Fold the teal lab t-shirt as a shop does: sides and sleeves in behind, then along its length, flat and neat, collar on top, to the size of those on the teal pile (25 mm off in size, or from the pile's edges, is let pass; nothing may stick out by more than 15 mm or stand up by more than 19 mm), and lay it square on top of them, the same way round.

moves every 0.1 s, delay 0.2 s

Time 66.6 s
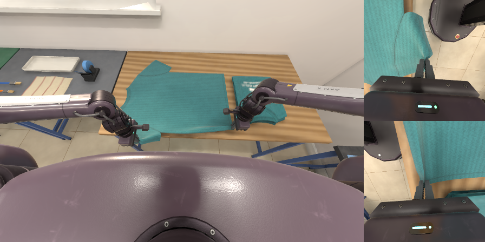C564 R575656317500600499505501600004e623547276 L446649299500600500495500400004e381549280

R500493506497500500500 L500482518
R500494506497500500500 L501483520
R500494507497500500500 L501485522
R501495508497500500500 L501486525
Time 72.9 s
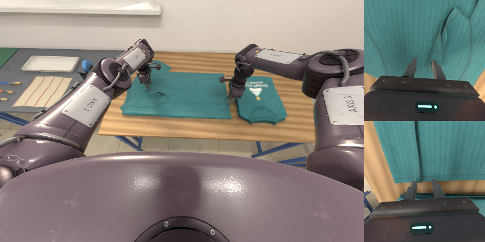C564 R577655360499599488506512599040e591551303 L451655392500600500494500400040e452564315

R500478505507500500500 L499477497e496485503
R500482502506500500500 L499482496
R500489500504500500500 L499489495
hold
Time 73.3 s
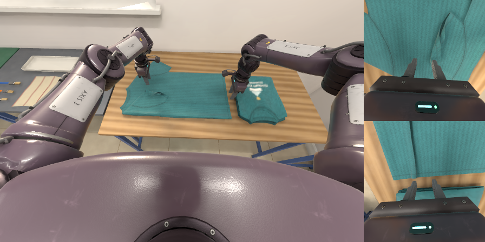C564 R578645364499600498505502600040e597545300 L451645393500600500494500400040e450556316

R499499499
hold
L499499496
hold
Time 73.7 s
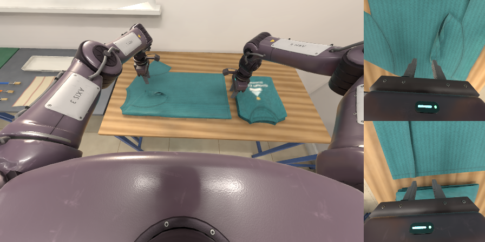C564 R578644364499600500506500600040e600543299 L451643393500600500494500400040e449554317

hold
L499499494 B501500500
B502500500
L498499494 B503500500
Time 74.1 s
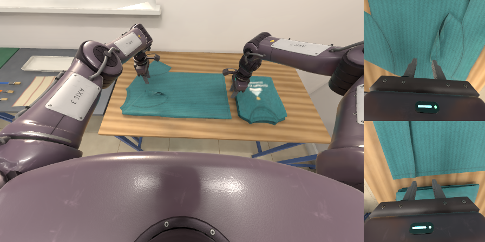C564 R578644364499600500506500600040e599543299 L451643393500600500494500400040e449554317

L499499492 B503500500
L499499491 B504500500
L499499490 B505500500
L499499489 B506500500
